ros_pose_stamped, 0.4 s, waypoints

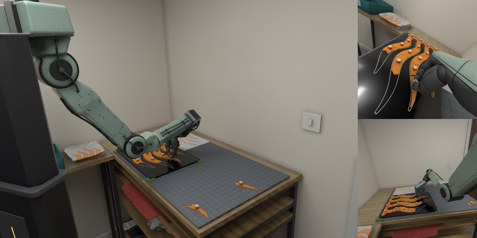R 597 -133 45, -14 12 -98, 53 85 3, 2, tips 20 41 149, 21 70 150, 8 53 81, -13 50 72. Base. Camera -531 -688 628, 88 38 -29, 38 -92 -7
pose: {position: {x: 0.5965, y: -0.1329, z: 0.0451}, orientation: {x: -0.275, y: -0.957, z: -0.038, w: 0.084}}
gripper: {position: 0.0018}
thumb: {thumb_x: 0.0200, thumb_y: 0.0407, thumb_z: 0.1488}
index: {index_x: 0.0213, index_y: 0.0702, index_z: 0.1504}
middle: {middle_x: 0.0078, middle_y: 0.0531, middle_z: 0.0811}
ring: {ring_x: -0.0134, ring_y: 0.0496, ring_z: 0.0716}
base: {forward: 0.0000, left: 0.0000, turn_left: 0.000}

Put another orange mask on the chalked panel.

pose: {position: {x: 0.5968, y: -0.1319, z: 0.0448}, orientation: {x: -0.271, y: -0.958, z: -0.037, w: 0.084}}
gripper: {position: 0.0045}
thumb: {thumb_x: 0.0200, thumb_y: 0.0388, thumb_z: 0.1490}
index: {index_x: 0.0213, index_y: 0.0723, index_z: 0.1505}
middle: {middle_x: 0.0078, middle_y: 0.0524, middle_z: 0.0817}
ring: {ring_x: -0.0134, ring_y: 0.0496, ring_z: 0.0715}
base: {forward: 0.0001, left: 0.0000, turn_left: 0.000}
